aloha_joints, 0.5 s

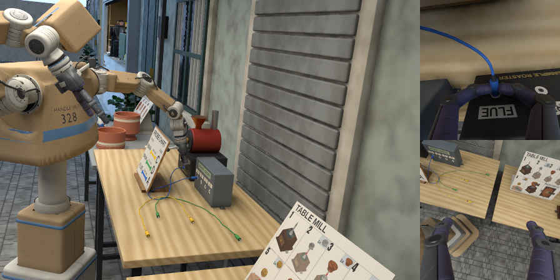R joints 21 125 27 142 -44 36 -134, 288 -260 468, 48 35 -81, 67 -74 7, 126, tips 0 -74 146, 0 74 147. L joints 84 74 -123 68 -39 6 27, 345 648 53, 22 10 -97, -44 90 -1, 8, tips 0 20 130, 0 -4 130. Torso joints 636. Base. Camera 805 -1354 710, -17 96 -23, 98 19 9
[1.464, 1.295, -2.149, 1.192, -0.687, 0.110, 0.464, 0.06, 0.000, 0.020, 0.130, 0.000, -0.004, 0.130, 0.359, 2.180, 0.479, 2.485, -0.775, 0.623, -2.341, 1.00, 0.000, -0.074, 0.146, 0.000, 0.074, 0.147, 0.636, 0.000, 0.000, 0.000]

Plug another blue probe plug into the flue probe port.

[1.472, 1.298, -2.146, 1.194, -0.696, 0.108, 0.460, 0.42, 0.000, 0.036, 0.132, 0.000, -0.031, 0.130, 0.357, 2.181, 0.480, 2.485, -0.773, 0.622, -2.340, 1.00, 0.000, -0.074, 0.146, 0.000, 0.074, 0.147, 0.636, 0.000, 0.000, 0.000]
